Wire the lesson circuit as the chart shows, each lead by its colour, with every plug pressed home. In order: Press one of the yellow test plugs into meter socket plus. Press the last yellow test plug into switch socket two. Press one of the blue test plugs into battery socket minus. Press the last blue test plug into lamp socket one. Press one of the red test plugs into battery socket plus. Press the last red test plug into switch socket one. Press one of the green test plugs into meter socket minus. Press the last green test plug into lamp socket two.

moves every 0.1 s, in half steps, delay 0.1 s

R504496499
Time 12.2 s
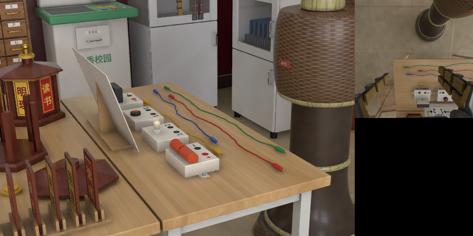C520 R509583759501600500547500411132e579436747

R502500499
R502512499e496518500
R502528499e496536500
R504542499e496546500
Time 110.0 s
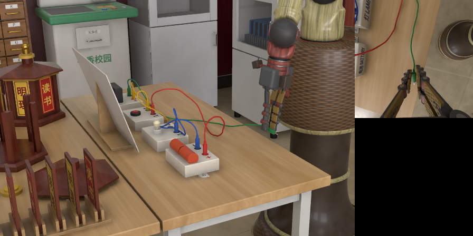C520 R563639616483599502574511566012e606498681

R434446596530472557500
R418464587528472558500
R399486571528470558500
R387506556529470560500
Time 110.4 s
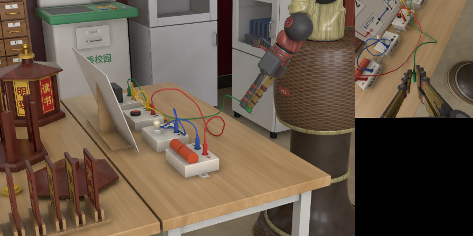C520 R548630636444582513551521584012e614493690

R381514547529470560500
R383512536527470558500
R393502506524470553500
R403492477524472551500
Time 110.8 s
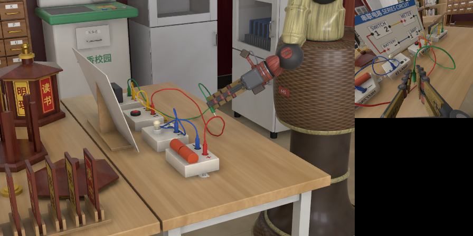C520 R523633644414550511523517596012e610508689

R410488461521474550500
R416490459520474548500
R427498470517478539500
R439508487513484527500
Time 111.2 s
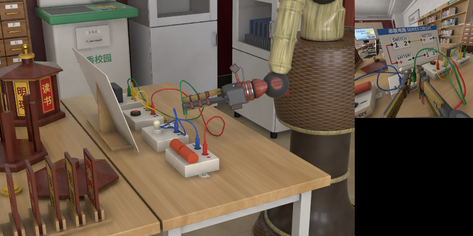C520 R503631635402518500501504600012e601527682

R455510500506490517500
R469506503
R484502502
Re469484465
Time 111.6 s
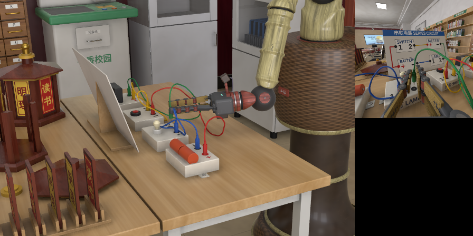C520 R494634634400508494494500600012e594537681

Re472482466
Re478484470
Re481486473
hold
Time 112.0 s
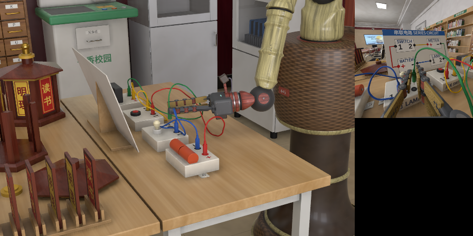C520 R494634634400508495494500600012e593537680

hold
hold
R501504502
R503510501502500499500
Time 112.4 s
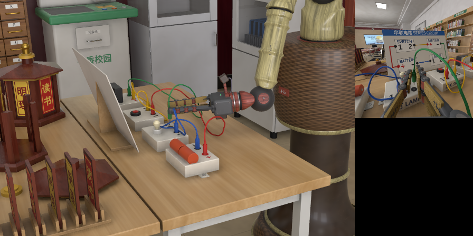C520 R494634634400508495495500600012e593537680

R503512501
R503508501
R501508502
R501506502
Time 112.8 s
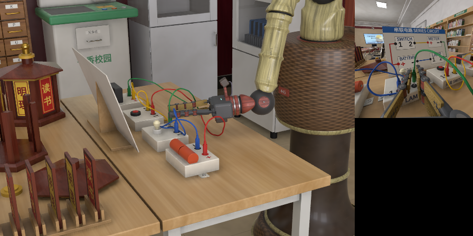C520 R494637634400508495495499600012e592539679

R501508504
R501506504
hold
hold
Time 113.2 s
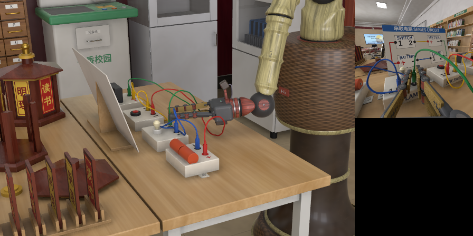C520 R494639634400508495495499600012e592541678

hold
R501504504
R501508504
R501510504
R501512504
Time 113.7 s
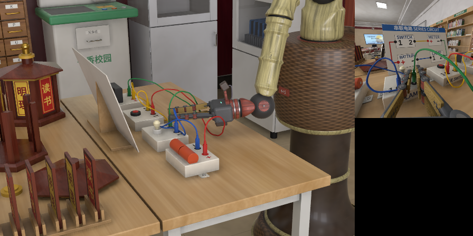C520 R494640634400508495495499600012e592542678

R500514504
R500518504
R500520504500498496500
R501520504
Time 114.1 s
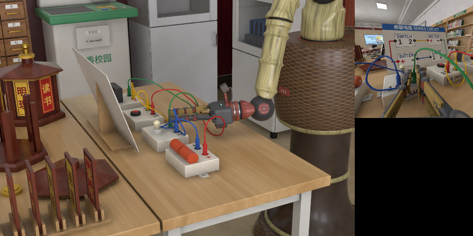C520 R494641634400507495495499600012e591544678

R501524504
R501526504
hold
hold
